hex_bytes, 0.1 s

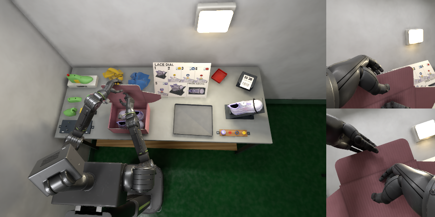R -346 1090 528, -71 29 64, 52 -40 75, 23, tips 13 15 104, 13 64 105, 5 36 63, -8 33 55, -18 33 50. L -326 986 549, 66 69 30, -4 42 -90, 35, tips 13 -16 104, 18 -63 106, 3 -64 105, -10 -64 102, -23 -66 92. Base. Camera 1389, -6 93 37, 100 7 0

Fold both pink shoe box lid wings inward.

800803803800800800B758008008008008008008008008008008008008008008008158417E58008008008EE800800800800800800800800800800800800800800800800800800
